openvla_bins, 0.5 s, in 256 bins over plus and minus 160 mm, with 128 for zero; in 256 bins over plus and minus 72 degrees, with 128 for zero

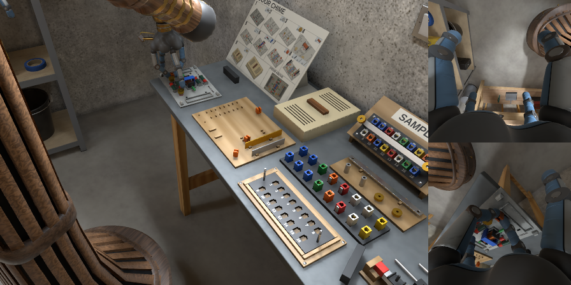R -172 -277 1470, 8 83 55, 90 -30 33, 6, tips 0 -12 177, 116 0 177, -2 13 177, -116 0 177. L -838 -479 1318, 0 75 66, 98 14 -16, 195, tips 0 110 179, 110 0 179, 0 -110 179, -110 0 179. Base. Camera 788, 0 -75 -66

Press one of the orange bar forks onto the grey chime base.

128 119 121 128 128 128 0 128 111 139 128 128 128 126 153 146 128 128 128 128 128 129 128 128 128 255 128 128 128 128 128 128 128 128 128 128 128 128 128 128 128
